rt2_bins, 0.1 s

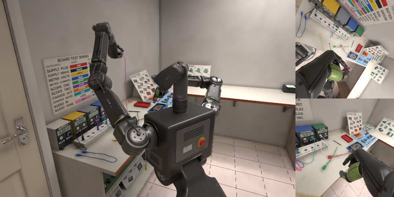R 481 -198 228, 21 35 -91, 86 -51 1, 10, tips 15 29 124, 15 65 126, 6 44 74, -10 41 66, -21 40 59. L 540 4 569, 33 -92 -20, -25 -29 92, 2, tips 16 -34 124, 16 -57 125, 7 -45 63, -10 -43 57, -22 -41 52. Base. Camera -528 533 665, 79 -53 -32, -56 -83 -2

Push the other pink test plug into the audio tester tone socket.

0 128 128 128 128 128 128 227 128 128 128 128 128 128 128 128 128 128 128 128 128 128 128 128 128 129 128 128 128 255 128 128 128 128 128 128 128 128 128 128 128 128 128 128 128 128 128 128
